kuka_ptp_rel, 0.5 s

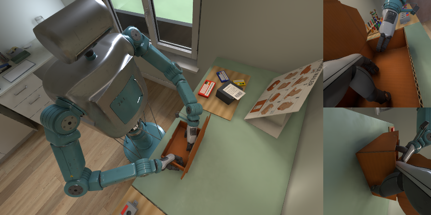R joints 12 39 -39 107 33 -33 -54, 451 -162 783, 64 -10 -77, 16 99 0, 5, tips 17 44 124, 21 62 124, 5 64 123. L joints 41 18 -57 80 60 -52 -16, 445 -7 778, -18 -15 -97, -52 86 -4, 66, tips 17 -5 124, 21 -87 126, 4 -87 125. Torso joints 332. Base. Camera 546 -277 1638, -34 43 -84, 89 43 -15

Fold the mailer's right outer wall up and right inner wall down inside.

R: PTP_REL {A1 1.46, A2 0.98, A3 0.25, A4 2.11, A5 2.14, A6 -3.40, A7 1.25}
R: GRIP(0.0)
R: SET_thumb({thumb_x -1.5, thumb_y -23.4, thumb_z 10.2})
R: SET_index({index_x 0.5, index_y 15.8, index_z 5.2})
R: SET_middle({middle_x -0.1, middle_y 4.6, middle_z 1.1})
L: PTP_REL {A1 -0.21, A2 -0.44, A3 0.00, A4 -1.30, A5 0.21, A6 0.81, A7 -0.87}
L: GRIP(66.2)
